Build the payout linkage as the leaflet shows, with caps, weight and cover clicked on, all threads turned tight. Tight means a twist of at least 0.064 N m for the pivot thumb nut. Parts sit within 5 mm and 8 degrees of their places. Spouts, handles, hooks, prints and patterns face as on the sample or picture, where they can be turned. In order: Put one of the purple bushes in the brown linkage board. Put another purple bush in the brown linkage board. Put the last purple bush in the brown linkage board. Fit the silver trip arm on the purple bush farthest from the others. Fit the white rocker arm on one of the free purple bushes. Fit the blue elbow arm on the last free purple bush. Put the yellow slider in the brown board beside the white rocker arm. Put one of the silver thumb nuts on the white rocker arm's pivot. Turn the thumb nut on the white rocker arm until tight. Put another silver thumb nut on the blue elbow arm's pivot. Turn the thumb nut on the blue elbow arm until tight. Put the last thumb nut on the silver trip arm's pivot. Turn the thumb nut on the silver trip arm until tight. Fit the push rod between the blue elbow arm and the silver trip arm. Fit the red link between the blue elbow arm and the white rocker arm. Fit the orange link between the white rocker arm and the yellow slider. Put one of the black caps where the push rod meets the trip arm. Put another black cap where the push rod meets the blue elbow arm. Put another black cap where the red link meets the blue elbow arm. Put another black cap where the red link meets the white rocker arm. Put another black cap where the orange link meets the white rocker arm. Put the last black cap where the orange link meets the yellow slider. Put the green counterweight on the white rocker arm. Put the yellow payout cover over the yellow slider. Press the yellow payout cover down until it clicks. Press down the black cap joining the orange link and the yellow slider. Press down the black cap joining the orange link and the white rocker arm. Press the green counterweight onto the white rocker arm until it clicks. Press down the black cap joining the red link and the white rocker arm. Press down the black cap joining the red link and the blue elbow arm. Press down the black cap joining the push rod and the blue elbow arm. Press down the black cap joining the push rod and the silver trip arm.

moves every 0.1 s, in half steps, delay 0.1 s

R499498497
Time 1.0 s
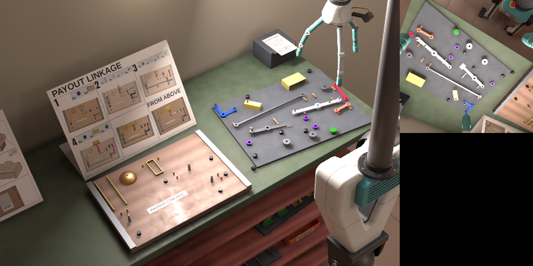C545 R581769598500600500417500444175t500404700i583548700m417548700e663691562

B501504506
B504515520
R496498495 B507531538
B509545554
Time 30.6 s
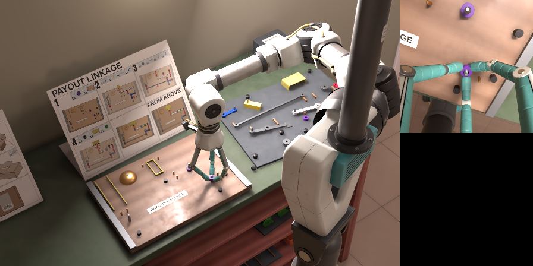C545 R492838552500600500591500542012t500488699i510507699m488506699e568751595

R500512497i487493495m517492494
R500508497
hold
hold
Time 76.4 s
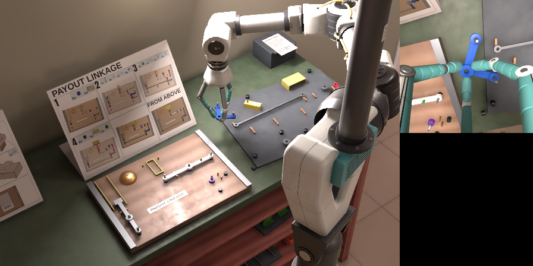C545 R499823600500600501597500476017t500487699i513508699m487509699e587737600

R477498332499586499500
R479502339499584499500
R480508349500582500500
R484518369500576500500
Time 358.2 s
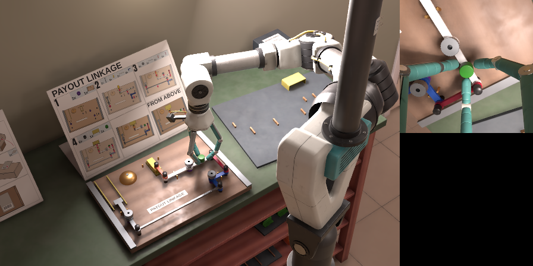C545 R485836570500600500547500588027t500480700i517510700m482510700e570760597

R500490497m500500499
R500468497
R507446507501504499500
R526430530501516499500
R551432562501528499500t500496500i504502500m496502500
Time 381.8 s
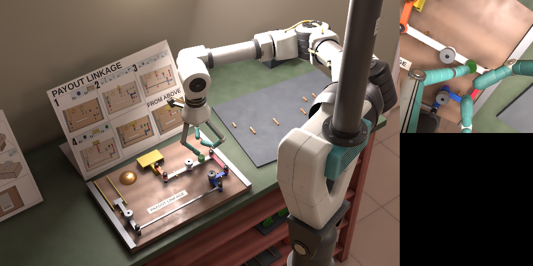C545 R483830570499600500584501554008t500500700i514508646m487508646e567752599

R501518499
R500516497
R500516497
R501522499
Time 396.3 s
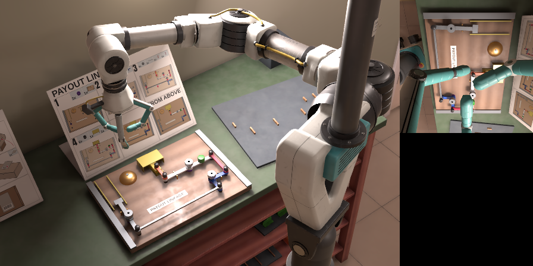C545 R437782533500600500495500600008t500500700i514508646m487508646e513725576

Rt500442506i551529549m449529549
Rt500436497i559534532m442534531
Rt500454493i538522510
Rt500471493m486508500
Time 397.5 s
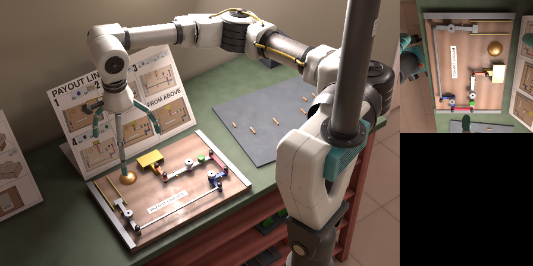C545 R437782533500600500495500600175t500404700i583548699m416548700e513725576

hold
hold
hold
hold
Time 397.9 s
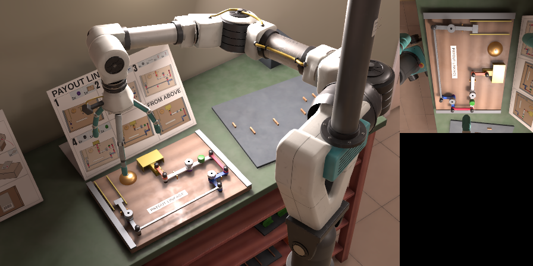C545 R437782533500600500495500600175t500404700i583548699m416548700e513725576

done
